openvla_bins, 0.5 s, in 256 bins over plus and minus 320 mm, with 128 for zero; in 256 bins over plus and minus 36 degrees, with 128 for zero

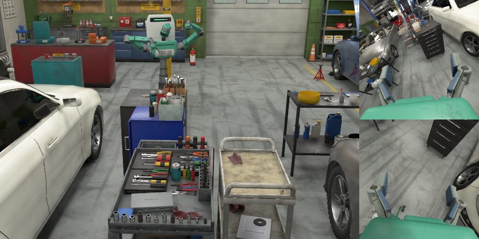R -337 -930 5526, 31 86 -40, -91 14 -39, 116. L 100 -1242 5481, -10 57 -82, -97 13 21, 116. Base. Camera 1643, 0 -94 -33

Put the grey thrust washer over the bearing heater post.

128 128 128 128 128 128 254 128 128 128 128 128 128 255 159 132 129
